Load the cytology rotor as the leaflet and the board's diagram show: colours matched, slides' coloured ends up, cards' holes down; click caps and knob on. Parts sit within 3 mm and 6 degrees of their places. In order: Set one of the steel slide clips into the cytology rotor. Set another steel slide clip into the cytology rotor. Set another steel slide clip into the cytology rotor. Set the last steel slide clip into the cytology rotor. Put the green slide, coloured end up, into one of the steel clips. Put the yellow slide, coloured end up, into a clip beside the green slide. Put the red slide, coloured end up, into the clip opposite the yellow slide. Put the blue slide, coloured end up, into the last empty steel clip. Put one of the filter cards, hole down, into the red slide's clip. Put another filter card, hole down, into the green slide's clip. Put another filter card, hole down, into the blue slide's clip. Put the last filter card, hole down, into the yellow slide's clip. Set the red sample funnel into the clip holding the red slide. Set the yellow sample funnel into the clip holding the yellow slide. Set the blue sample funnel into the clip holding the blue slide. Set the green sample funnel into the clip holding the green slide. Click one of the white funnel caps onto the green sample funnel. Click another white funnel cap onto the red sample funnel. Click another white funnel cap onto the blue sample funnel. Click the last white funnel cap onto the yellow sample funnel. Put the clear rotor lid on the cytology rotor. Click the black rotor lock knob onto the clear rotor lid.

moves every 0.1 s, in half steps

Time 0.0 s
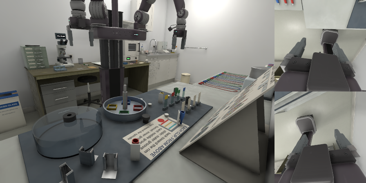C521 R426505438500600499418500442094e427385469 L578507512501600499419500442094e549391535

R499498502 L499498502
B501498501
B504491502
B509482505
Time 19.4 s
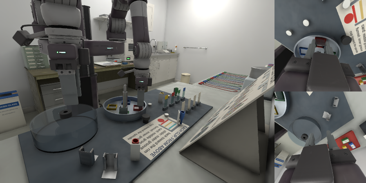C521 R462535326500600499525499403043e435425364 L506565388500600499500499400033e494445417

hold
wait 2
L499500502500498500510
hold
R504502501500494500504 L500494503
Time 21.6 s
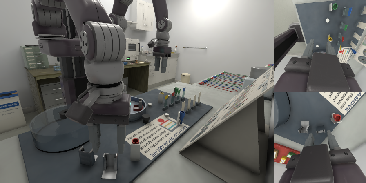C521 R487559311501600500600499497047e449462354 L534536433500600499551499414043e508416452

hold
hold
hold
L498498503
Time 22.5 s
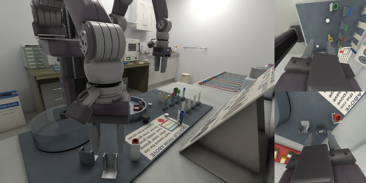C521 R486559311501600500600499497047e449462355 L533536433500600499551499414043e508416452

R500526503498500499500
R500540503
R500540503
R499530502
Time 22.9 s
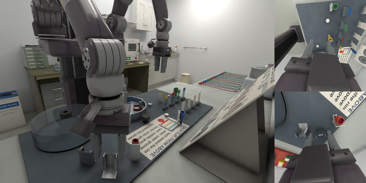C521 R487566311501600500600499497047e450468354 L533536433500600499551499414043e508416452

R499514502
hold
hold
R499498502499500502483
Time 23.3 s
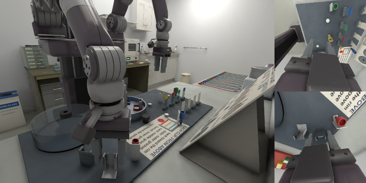C521 R487568311501600500600499497047e450470354 L533536433500600499551499414043e508416452

hold
hold
hold
R498494503
R500478514
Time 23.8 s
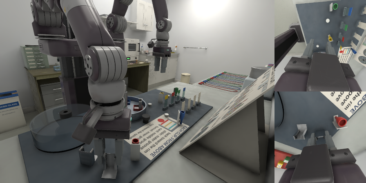C521 R487568311500600499600499497033e450470354 L533536433500600499551499414043e508416452

R500460532
R500448562
R500444589
R501444606
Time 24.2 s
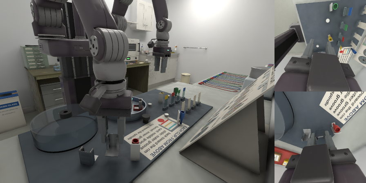C521 R487559322501600498600499497033e452453360 L533536433500600499551499414043e508416452

R502444614503498500500
R504444616
R501446616
R501446616e508428565 Le500502500
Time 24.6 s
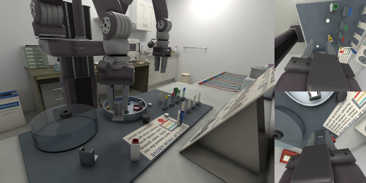C521 R488548346502600499600498497033e453435373 L533536433500600499551499414043e508416452

R501446616502498501500
R504444616
R504446616
R502446614
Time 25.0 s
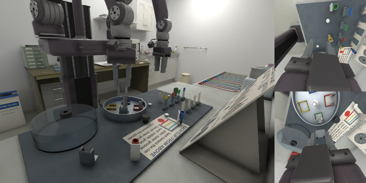C521 R489537370502600498600498498033e452421389 L533536433500600499551499414043e508417452

R501448616
R501458619503498502500
R501478616
R502526600
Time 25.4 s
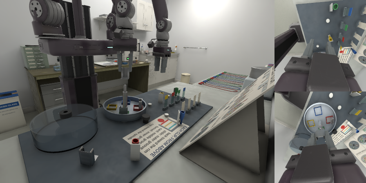C521 R489528394501600499600499499033e450414404 L533536433500600499551499414043e508417452

R503574578
R500606552e532538513 Le508496496
R499614529
R498606513
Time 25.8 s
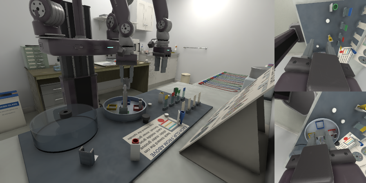C521 R489548406500600500600500499033e460427409 L534536433500600499551499414043e509416452

R497588508
R495552504
hold
hold
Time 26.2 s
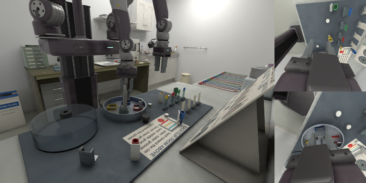C521 R489560407500600500600500499033e465437409 L534536433500600499551499414043e508416452

hold
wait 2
R498500499
R500500497
hold
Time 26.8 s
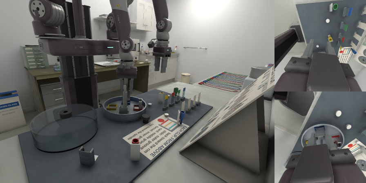C521 R489560407500600500600500499033e465437409 L534536433500600499551499414043e509416452

hold
hold
R495504504
R492510504501498498500
R493514503
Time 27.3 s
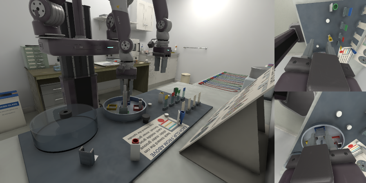C521 R489561407501600500600499500033e465438409 L534536433500600499551499414043e509416452

R496512502
R499512502
R497512500
R497512500
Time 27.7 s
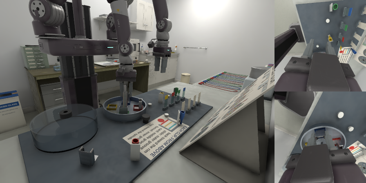C521 R489564407501600500600499500033e467440409 L534536433500600499551499414043e509416452

R497510500
hold
hold
hold
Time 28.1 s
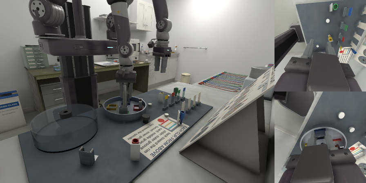C521 R489566407501600500600499500033e467441409 L533536433500600499551499414043e509416452

R497502500500500500510
hold
hold
hold
R497492500
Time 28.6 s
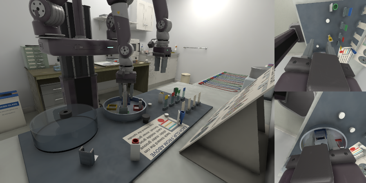C521 R489566407501600500600499500043e467442409 L534536433500600499551499414043e509416452

R497472500
R498446499500502500500
R498418496500506500500
R495400489500512500500
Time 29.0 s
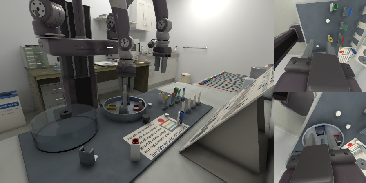C521 R489556407501600500600499498043e463433409 L534536433500600499551499414043e509416452

R491390471500528500500
R489394453500548500504
R483424431502572501500
R479460416500590503500
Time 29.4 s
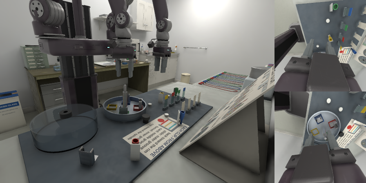C521 R487535398502600501594498466047e452417404 L533536433500600499551499414043e509416452

R479492409500598503500
R480514407499600502500
R479526406499600502500
R479528406499600502500
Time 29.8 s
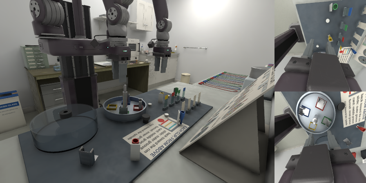C521 R483537378501600501549500413047e450419393 L534536433500600499551499414043e509416452

R477528408500598500500
R477528408498598499500
R479530406497600500500
R480530407499600502500
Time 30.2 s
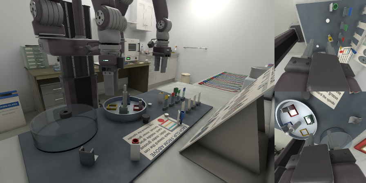C521 R479543359501600500479501402047e449426380 L533536433500600499551499414043e509416452

R480530407500600500500
R479528406498600499500
R479528406497600500500
R479528406497600500500
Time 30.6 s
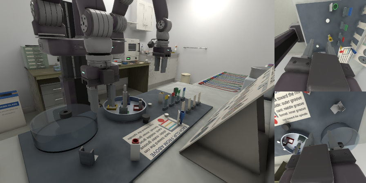C521 R476549339501600500420501440047e446434368 L533536433500600499551499414043e508416452

R479530406498600499500
R479532409498596499500
R481536420500586500500
R485534435499572502500
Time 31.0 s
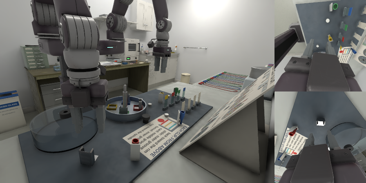C521 R472556320501600500400501504047e443446357 L533536433500600499551499414043e508416452

R491522461497542500500
hold
R498500499498504499500
hold
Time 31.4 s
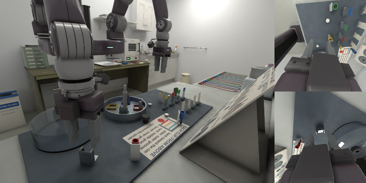C521 R471559315501600500403501523047e442450354 L533536433500600499551499414043e508416452

hold
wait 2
R499498504
hold
hold
